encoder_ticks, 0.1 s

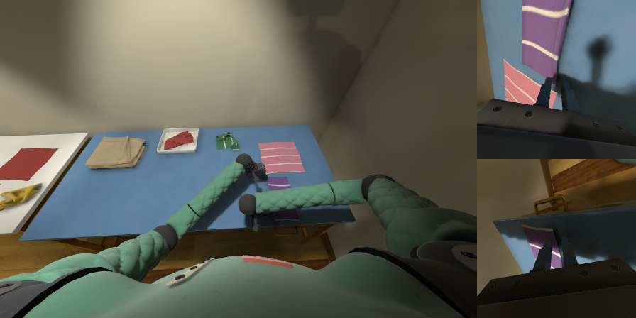R joints 42 38 -98 119 37 -116 90, 403 -193 831, -1 -61 -79, 1 79 -61, 20. L joints 20 8 -47 90 46 -71 44, 636 -194 832, 0 -60 -80, 1 80 -60, 20. Torso joints 916. Base. Camera 137 -9 1668, 61 -4 -79, -6 -100 0
2531,2480,928,3396,2473,731,3070,20,2278,2140,1511,3071,2572,1245,2547,20,916,0,0,2048

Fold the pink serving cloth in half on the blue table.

2563,2489,917,3431,2504,784,3089,24,2298,2151,1496,3101,2536,1180,2596,24,916,0,0,2047
